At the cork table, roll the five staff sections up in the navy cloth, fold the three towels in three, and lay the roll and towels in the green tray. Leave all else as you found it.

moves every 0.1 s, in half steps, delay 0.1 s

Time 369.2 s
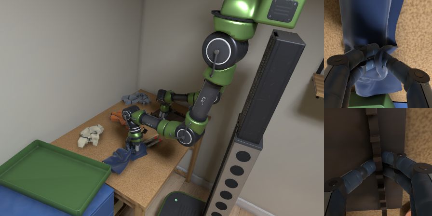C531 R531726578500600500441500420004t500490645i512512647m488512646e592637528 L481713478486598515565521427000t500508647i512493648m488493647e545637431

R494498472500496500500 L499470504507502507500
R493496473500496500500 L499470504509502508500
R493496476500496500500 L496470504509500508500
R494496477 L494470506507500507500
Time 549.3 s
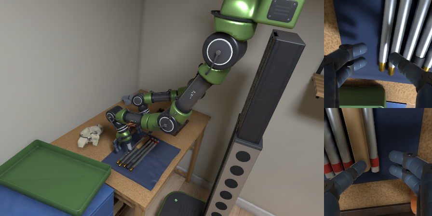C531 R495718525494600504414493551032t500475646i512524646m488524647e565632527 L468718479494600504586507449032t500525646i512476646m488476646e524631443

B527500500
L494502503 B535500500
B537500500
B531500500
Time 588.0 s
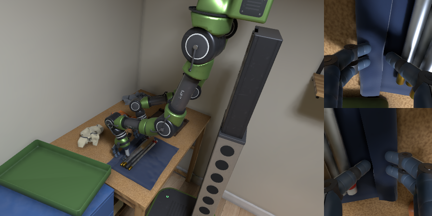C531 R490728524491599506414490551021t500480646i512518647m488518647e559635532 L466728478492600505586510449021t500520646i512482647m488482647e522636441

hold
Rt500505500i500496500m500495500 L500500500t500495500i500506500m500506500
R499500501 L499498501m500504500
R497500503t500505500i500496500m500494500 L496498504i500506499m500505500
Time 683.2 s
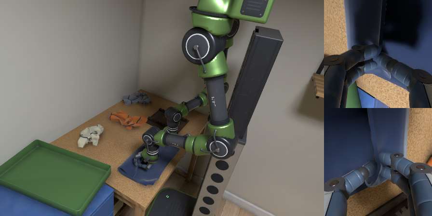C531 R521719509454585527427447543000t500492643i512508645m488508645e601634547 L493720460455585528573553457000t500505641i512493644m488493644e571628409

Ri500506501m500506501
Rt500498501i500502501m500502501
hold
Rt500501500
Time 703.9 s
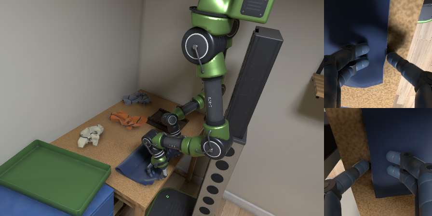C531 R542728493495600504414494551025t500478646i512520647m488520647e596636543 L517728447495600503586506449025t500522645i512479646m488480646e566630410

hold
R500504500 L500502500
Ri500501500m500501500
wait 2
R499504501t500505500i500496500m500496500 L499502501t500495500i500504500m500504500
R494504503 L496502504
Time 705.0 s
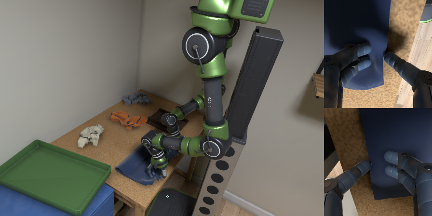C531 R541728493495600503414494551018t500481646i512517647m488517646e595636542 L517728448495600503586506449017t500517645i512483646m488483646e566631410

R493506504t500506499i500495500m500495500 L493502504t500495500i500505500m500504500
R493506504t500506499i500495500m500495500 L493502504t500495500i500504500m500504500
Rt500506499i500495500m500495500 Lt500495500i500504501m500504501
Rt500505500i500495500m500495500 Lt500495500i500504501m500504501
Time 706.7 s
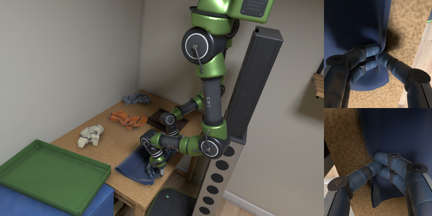C531 R539728494495600503414494551000t500498643i512504646m488506646e595636541 L515728449494600503586506449000t500508646i512493647m488493647e565631411

R506474500501500504500 L494472503503500503500
R501460501504500507500 L489458506504500507500
R494450506506500511500 L482450510506500511500
R483446511509500514500 L477446514509500514500
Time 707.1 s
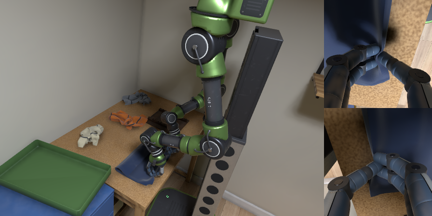C531 R540724494492600505414490551000t500499643i512502645m488503645e598635544 L514723449492600505585509449000t500507646i512494647m488493647e567630410

R475446517510500516500 L472446517510500516500
R466448520510500516500 L468448519511500517500
R462450521510500518500 L465450521510500518500
R461454523511500517500 L462454521510500518500
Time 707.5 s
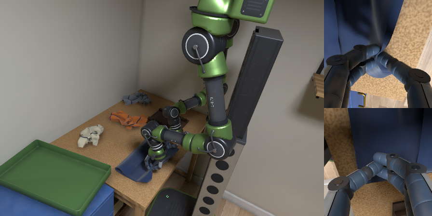C531 R536715497484598509415481550000t500499643i512502645m488503645e600635545 L509715452484598510584518450000t500507646i512494647m488493647e569629408

R459458524511500517500 L459458524509500517500
R456462524510500516500 L456462527510500516500
R453466527507500513500 L453466530509500514500
R449470529506500511500t500514493i500488494m500488494 L451472530506500511500
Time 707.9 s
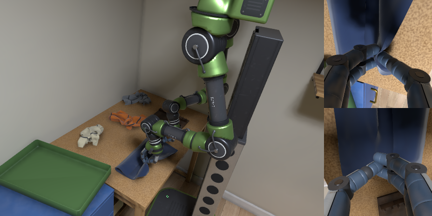C531 R529708501475595515418470548000t500499643i512502645m488503645e601635545 L502708456475596515582530451000t500507646i512494647m488493647e570629408

R448478533507500510500t500507496i500493497m500493497 L446478531506500508500
R448488533t500501499i500498499m500498499 L445486533504500507500
R445498533503500503500t500498501i500501500m500501500 L445496533503500503500
R445506533499500499500 L445506533499500499500
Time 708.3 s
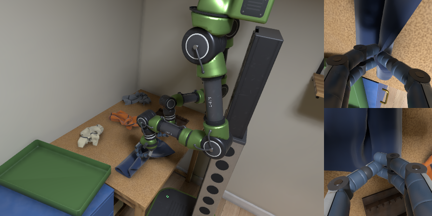C531 R520704506469593518420464547000t500497643i512503646m488503646e600635542 L493703462469593519580536452000t500507646i512494647m488493647e566631411

R444510534497500497500 L445512533
R445516533497500494500 L445516533496500493500
R448522530496500490500 L448522533493500490500
R452528529494500489500 L452526529493500487500
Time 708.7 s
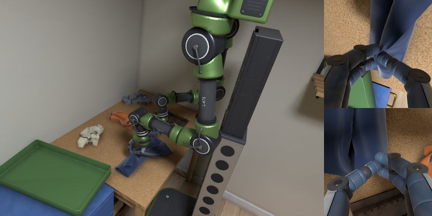C531 R510705512471594517419466548000t500496644i512504646m488505646e594637537 L484705467471594518581534452000t500507646i512494647m488493647e556635418

R458530526493500487500 L459530524493500487500
R466528520493500490500 L466528520494498489500
R477522514496500493500 L477522514
R489514509 L489514509497500497500
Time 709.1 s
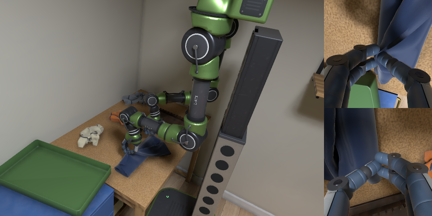C531 R502710517477597513417474549000t500496644i512504646m488505646e584638533 L476710472478597514583526451000t500507646i512494647m488493647e545637426

R497506503 L497506503499500499500
hold
hold
hold
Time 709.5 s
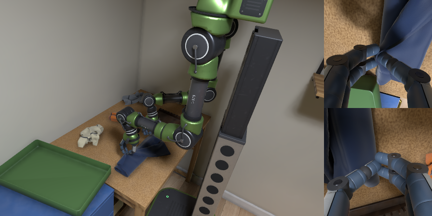C531 R501712518479597512416476549000t500496644i512504646m488505646e581638533 L474712473479597512583524450000t500507646i512494647m488493647e542637428

hold
R506496497 L506494497501500501500
R513490493501500501500t500496500i500503500m500502500 L511488494501500504500
R525480486503500506500t500487501i500512501m500511501 L523478489504500507500
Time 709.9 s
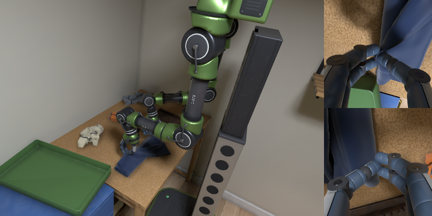C531 R501712517479597512416476549000t500496644i512504646m488505646e581638533 L474712473479597513583524451000t500507646i512494647m488493647e542637428

R537474480506500511500t500480501i500516500m500516500 L532470481504500510500
R548470474507502513500t500482501i500517500m500517500 L545468474507500513500
R555472470507500513500 L552470470507500513500
R558476467506500511500 L559478466507500510500
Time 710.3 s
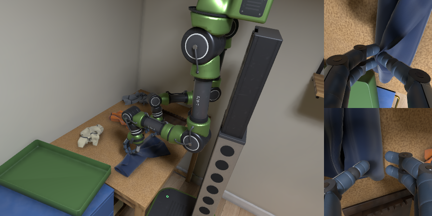C531 R508707513473595516418468548029t500476645i512522646m488522646e591637536 L481706469473595516582532452000t500507646i512494647m488493647e553636421

R559482466t500499500i500502500m500502500 L561484464506500508500
R558488467 L563490462
R558494467 L563496462
R558502467499500496500 L565506463499500499500
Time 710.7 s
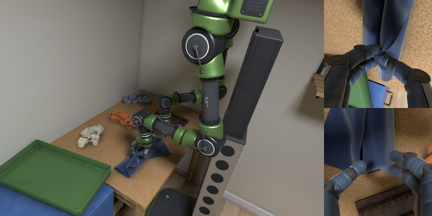C531 R518705508470594518420465548032t500474645i512524646m488524646e599635541 L491704463469593518580536452000t500507646i512494647m488493647e564632412

R555508467496500493500 L562516466497500494500
R554514469494500492500 L559526466494500492500
R549518470494500492500 L555534467493500487500
R547520473493500490500 L552540470491500486500
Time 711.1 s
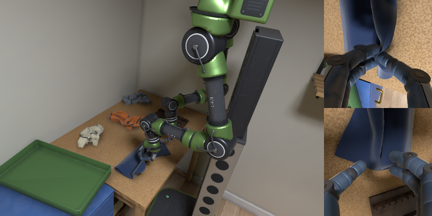C531 R527707502473595516418469548032t500474645i512524646m488524646e601635545 L502708457473595516582531452000t500507646i512494647m488493647e570629407

R542520477493500487500 L548544471491500483500
R537518480493500487500 L542544474491500483500
R530516484493500490500 L535542479491500486500
R521512487494500492500 L525534486493500490500
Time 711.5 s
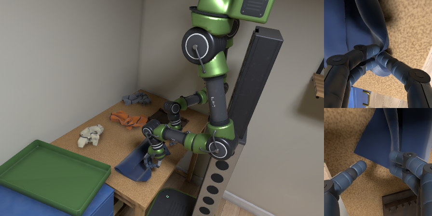C531 R533710498479597513417475549032t500474645i512524646m488524646e601634546 L509715452481598512584522450000t500507646i512494647m488493647e571628407

R514510491 L517524491496500493500
hold
hold
L501502499
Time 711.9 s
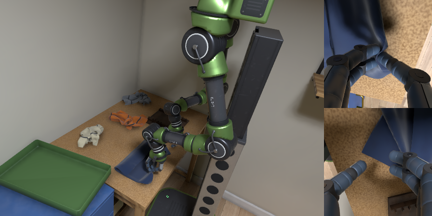C531 R535711497482598511416479550032t500474645i512524646m488524646e601634546 L512719451485598509585518450000t500507646i512494647m488493647e570629407

L501500499
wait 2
R499500499499504499500t500499500i500501500m500501500
R499500499499508499500
R496502496497516497500
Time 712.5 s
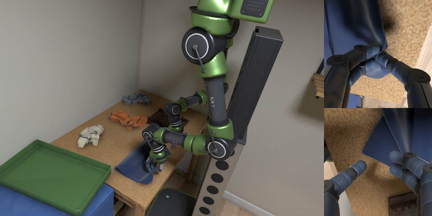C531 R535711497483598511416479551033t500474645i512525646m488524646e601634546 L512719451485598509585517450000t500507646i512494647m488493647e570629407

R493506496497522497500
R491512494496530496500
R491518494494536494500
R490524493494540494500
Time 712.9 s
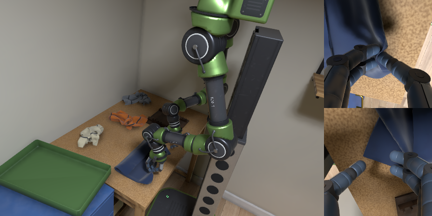C531 R534713496486598511424482562034t500474645i512525646m488525646e600635545 L512719451485598509585517450000t500507646i512494647m488493647e570629407

R489528494494540494500
R490532496494540494500
R490534496493540496500
R492538497493538496500
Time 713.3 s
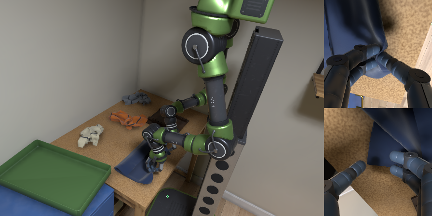C531 R532718495492599510441487579034t500474645i512525646m488525646e599635543 L512719451485598509585517450000t500507646i512494647m488493647e570629407

R492540497493534496500
R493544499494530497500
R494544500494524497500
R497536500496518499500
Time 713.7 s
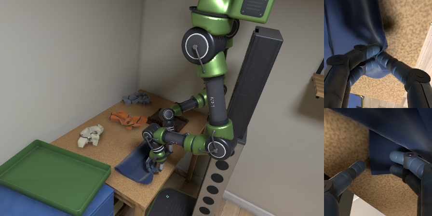C531 R531725495497600508458491590034t500474645i512525646m488525646e598636541 L512719451485598509585517450000t500507646i512494647m488493647e570629407

R497524500496512499500
R500512500
R500506500
hold
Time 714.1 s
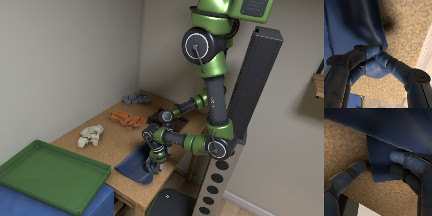C531 R531728494498600506464494593034t500474645i512525646m488525646e596636540 L512719451485598509585517450000t500507646i512494647m488493647e570629407

hold
R499504504t500503500i500496500m500496500
R497504506m500495500
R497504508t500504500i500495500
R497504508i500495500m500495500
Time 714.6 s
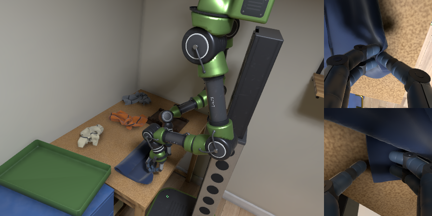C531 R531728495498600505464494593032t500474645i512524646m488523647e596636540 L512719451485598509585517450000t500507646i512494647m488493647e570629407

R497504508t500504500i500495500m500495500
R499504510t500504500i500495500m500495500
R499504510t500504500i500495500m500495500
R499504510t500505500i500495500m500495500
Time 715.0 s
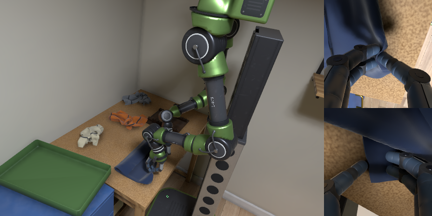C531 R530728496498600505464494593025t500476645i512519647m488519647e597636539 L512719451485598509585517450000t500507646i512494647m488493647e570629407

R499504510i500495500m500495500
R497504508t500505500i500495500m500495500
R499506507t500505500i500495500m500495500
Rt500505500i500495500m500495500
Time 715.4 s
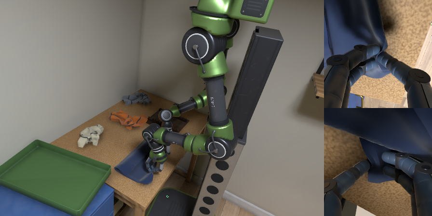C531 R529728497498600505464494593016t500480646i512513647m488513647e597636539 L512719451485598509585517450000t500507646i512494647m488493647e570629407

Rt500506500i500495500m500495500
Ri500494500m500494500
Rt500506500i500494500m500494500
R501506501t500507499i500493499m500493499
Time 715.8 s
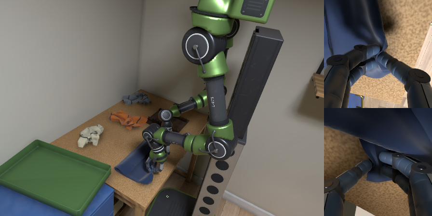C531 R529728497498600506464494593010t500483646i512510647m488510647e597636539 L512719451485598509585517450000t500507646i512494647m488493647e570629407

Rt500507499i500499499m500499499
Rt500506499
Rt500502499i500497499m500497499
R504504501500498500500t500509495i500490496m500489496
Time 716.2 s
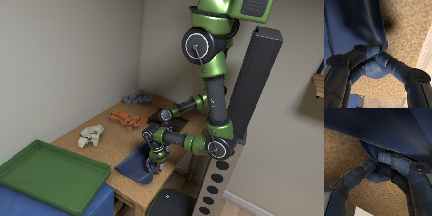C531 R529728497498600506464494593003t500489646i512509647m488509647e597636539 L512719451485598509585517450000t500507646i512494647m488493647e570629407

R506502503500496500500t500517491i500483493m500483493
R509496506501490501500t500521488i500480490m500480490
R516488510503484503500i500481491
R520480514504478501500
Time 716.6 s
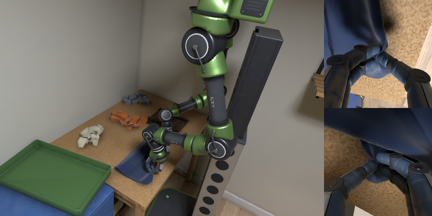C531 R529728498498600506462493592000t500491644i512506646m488506646e597636539 L512719451485598509585517450000t500507646i512494647m488493647e570629407

R524476515506472503500
R524474515506470503500
R523478514506468503500
R521480513504468504500
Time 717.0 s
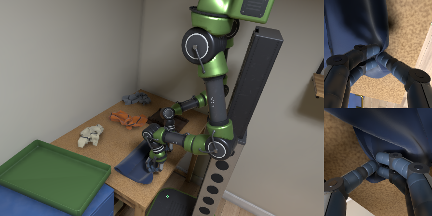C531 R533725500495600508449490586000t500491644i512506646m488505646e601635541 L512719451485598509585517450000t500507646i512494647m488493647e570629407

R521482513504466504500
R521482513504466504500t500519490
R521484510506466503500
R520486508506468503500
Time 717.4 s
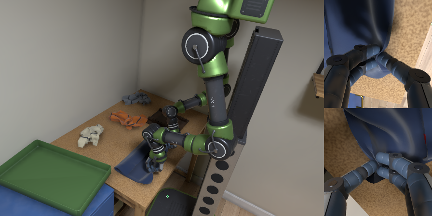C531 R537721502490599509434487574000t500491644i512506646m488505646e604634543 L512719451485598509585517450000t500507646i512494647m488493647e570629407

R517490508506472503500
R514494506503476503500
R510498504501484501500
R507498501501490501500
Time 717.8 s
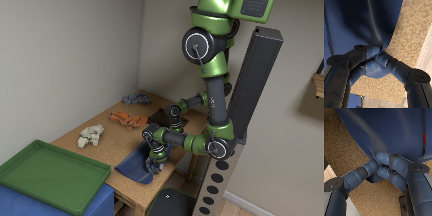C531 R540719504486599510421483559000t500491644i512506646m488504646e606633546 L512719451485598509585517450000t500507646i512494647m488493647e570629407

hold
hold
hold
R497496503500498500500 L499496501
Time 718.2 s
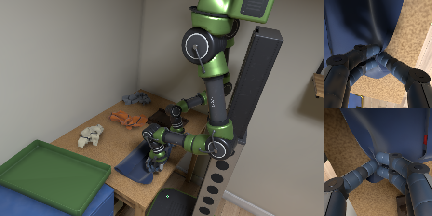C531 R540719504486598510420482557000t500491644i512506646m488504646e606633546 L512719451485598509585517450000t500507646i512494647m488493647e570629407

R494492506501496501500 L494490503501500501500
R489484509503492503500 L487480507501500504500
R483478511503490506500 L482472510503500506500
R479472516506490508500 L475464517504500510500
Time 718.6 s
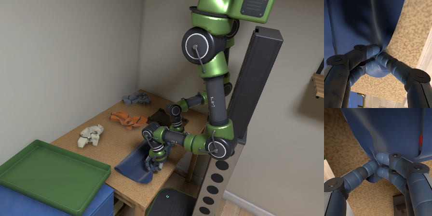C531 R539717505484598511418481554000t500491644i512506646m488504646e606633546 L511717451484598510584519450000t500507646i512494647m488493647e570629407

R473468519507490510500 L470460519506500511500
R472466520509494511500 L465460521507500513500
R468468519507496513500 L462460521509500511500
R466472520507498513500 L459464524509500511500
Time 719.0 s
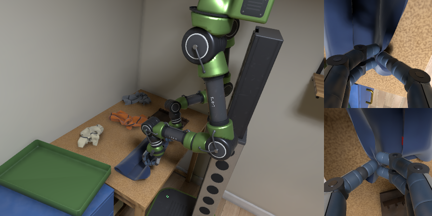C531 R534712508478597513417474550000t500491644i512506647m488504646e607633545 L505710455478597513583526451000t500507646i512494647m488493647e570629407

R465476521507500510500 L458468526506500511500
R461478523507500510500 L456474527506500511500
R458482523506500508500 L453476527506500511500
R458488526 L451484530
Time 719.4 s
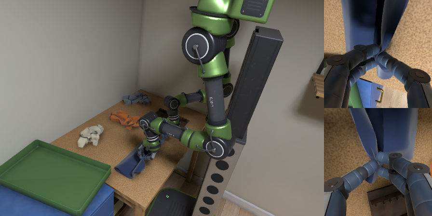C531 R528708512472595517419467548000t500492643i512506647m488504646e607633544 L498705459471594517581533452000t500507646i512494647m488493647e568630409

R458496526 L451492530503500506500
R456500527 L449500531501500501500
R455504526499500499500 L448506530499500499500
R458508526499500496500 L448510530497500494500
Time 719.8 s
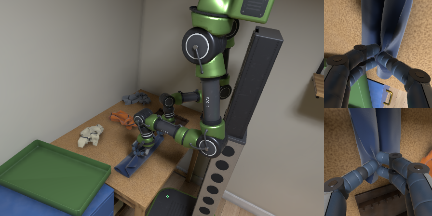C531 R520707516471594517419466548000t500492643i512506647m488504646e604634540 L489703464469593518580536452000t500507646i512494647m488493647e563632413

R459512524497500494500 L451514530496500493500
R461516523496500493500 L452520529494500492500
R463518523494500492500 L456524527493500490500
R466522520496500490500 L459526524494500489500
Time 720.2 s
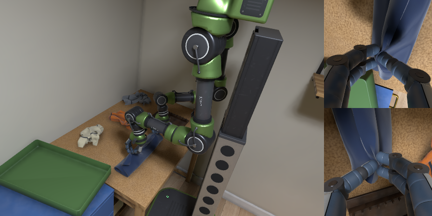C531 R513709521474595515418470548000t500492644i512506647m488504646e598636536 L480707469473595516582531451000t500507646i512494647m488493647e553636420

R472522517497500492500 L466526520494500489500
R480518511497500494500 L475522514
R489512509 L484516510496500496500
R496506504499500499500 L494508506499500499500
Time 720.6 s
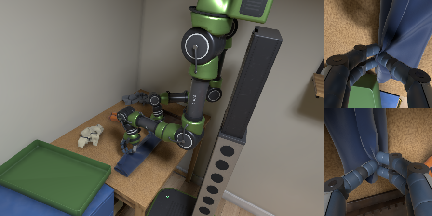C531 R508713524479597512417475549000t500492644i512506647m488504646e589637534 L474711473479597513583524450000t500507646i512494647m488493647e542637428

hold
hold
hold
hold
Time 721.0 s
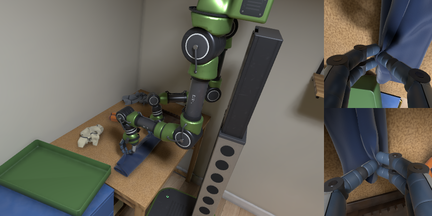C531 R508713524479597512416476549000t500491644i512506647m488504646e589637533 L474712473479597512583524450000t500507646i512494647m488493647e541637428

R499502501499500499500 L497502500499500499500
R496504501499500496500 L496504501
R492508506497500494500 L492510506499500496500
R487512507496500490500 L489516509497500494500
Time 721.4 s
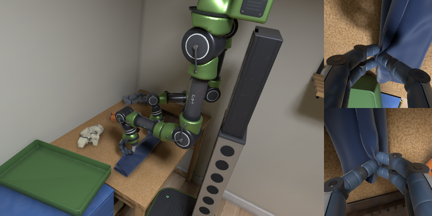C531 R507714524481598511416478550000t500491644i512506647m488504646e587637533 L473713474480597512584523450000t500507646i512494647m488493647e540638429

R486516509493500490500 L486522509494500492500
R487518507493500490500 L487524507493500490500
R492514506494500492500 L492518506
R496510504 L496512504497500494500
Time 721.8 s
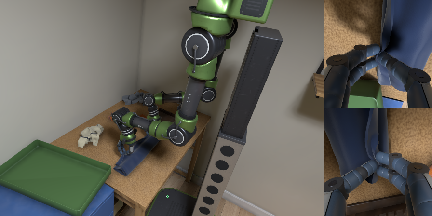C531 R505717526486599508415484550000t500491644i512506646m488504646e582638533 L471716475485598509585518450000t500507646i512494647m488493647e535638432

R499504501m500484492 L500506500
hold
hold
hold
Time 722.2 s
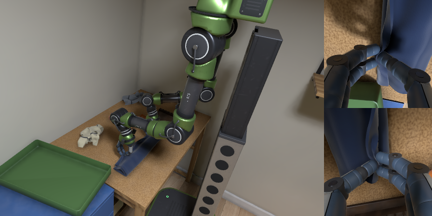C531 R504718526488599507415486550000t500491644i512506646m488504646e580638533 L470717475486599508585516449000t500507646i512494647m488493647e533637434

hold
hold
R499498501t500518491i500484492m500485493 L500498503t500480489i500515493m500516492
R499498501t500508496i500494496m500496497 L499498501t500491494i500505496m500506496
R497498503t500494500i500508499m500510500 L497498503t500507499i500492499m500493499
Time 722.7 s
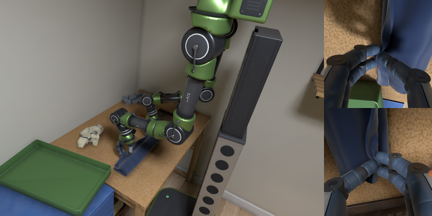C531 R504718526488599507415486550000t500491644i512506646m488504646e580638533 L470717475486599508585516449000t500507646i512494647m488493647e533637434

R497496503t500487502i500515500m500516501 L496496501t500514500i500485500m500486500
R496496501t500485503i500515501m500516501 L496496504t500516501i500485501m500485501
R496496501t500490502m500510501 L496496504t500511501i500490501m500490501
R497496503t500497500i500504500m500504500 L496498504t500504500i500497500m500497500
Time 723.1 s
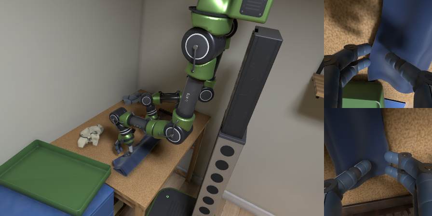C531 R503717526488599507415486550023t500479646i512519647m488519647e579638533 L469717476486599508585516449024t500521645i512480646m488480647e532637435

R497496503 L494496503t500499500
Ri500499500 Lt500499500
hold
hold
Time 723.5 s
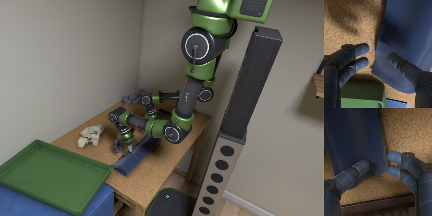C531 R503717527488599507415486550026t500478645i512521647m488521647e578638533 L468717477487599508585516449026t500522646i512479646m488479647e531637435

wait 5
R500500500 L501500501
R497500503 L499502501
R492502506499500499500 L497504503
R486506509 L493506504499500499500
